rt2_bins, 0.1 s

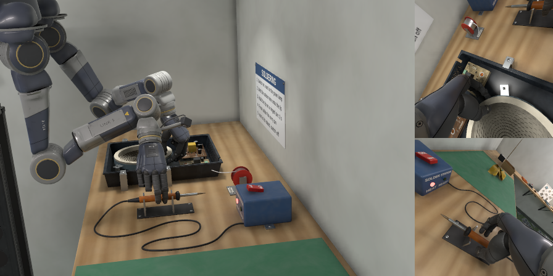R 386 -290 46, 0 0 -100, -1 -100 0, 30, tips 15 25 124, 24 69 125, 6 69 125, -10 41 66, -22 39 60. L 427 4 46, -34 19 -92, -80 45 39, 10, tips 15 -33 125, 24 -57 125, 6 -59 126, -10 -38 58, -22 -42 51. Base. Camera 360 -1518 584, 12 95 -30, 99 -14 -5

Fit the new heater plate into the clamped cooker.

0 128 128 128 128 128 128 203 129 137 128 126 124 128 126 123 129 128 128 128 128 128 128 128 128 128 128 128 128 255 128 128 128 128 128 128 128 128 128 128 128 128 128 128 128 128 128 128
